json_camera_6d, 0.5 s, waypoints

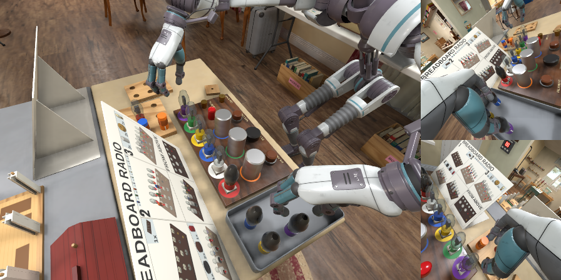R -126 -177 654, -1 62 79, -59 63 -50, 47, tips 22 24 153, 30 91 154, 6 92 154. L 191 138 422, -1 63 78, 98 16 -12, 48, tips 21 -24 153, 30 -92 154, 6 -92 155. Camera 562, 1 -63 -78
{"right": {"position": [-0.126, -0.177, 0.654], "rotation": [0.808, 0.470, -0.356, -0.590, 0.631, -0.504], "gripper": 0.047, "thumb": [0.022, 0.024, 0.153], "index": [0.030, 0.091, 0.154], "middle": [0.006, 0.092, 0.154]}, "left": {"position": [0.191, 0.138, 0.422], "rotation": [0.198, -0.760, 0.618, 0.980, 0.159, -0.119], "gripper": 0.048, "thumb": [0.021, -0.024, 0.153], "index": [0.030, -0.092, 0.154], "middle": [0.006, -0.092, 0.155]}}

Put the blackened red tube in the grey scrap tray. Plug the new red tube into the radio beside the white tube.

{"right": {"position": [-0.181, -0.169, 0.648], "rotation": [0.327, 0.747, -0.579, -0.945, 0.253, -0.207], "gripper": 0.047, "thumb": [0.022, 0.024, 0.153], "index": [0.030, 0.091, 0.154], "middle": [0.006, 0.092, 0.154]}, "left": {"position": [0.103, 0.076, 0.450], "rotation": [0.171, -0.762, 0.624, 0.985, 0.138, -0.101], "gripper": 0.047, "thumb": [0.021, -0.024, 0.153], "index": [0.030, -0.092, 0.154], "middle": [0.006, -0.092, 0.155]}}
